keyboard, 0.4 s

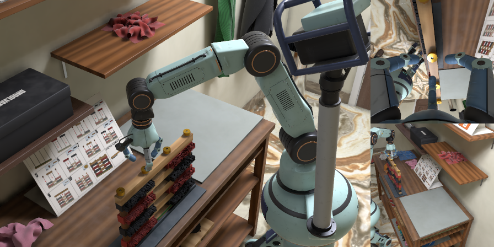R -133 963 1049, -1 100 0, -30 0 95, 56, tips 0 -36 137, 31 18 138, -31 18 138. Base. Camera 1289, 0 61 79, 100 1 0

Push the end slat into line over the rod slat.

> d1 r7 z25 thumb 0 -18 9 index 16 9 9 middle -16 9 9
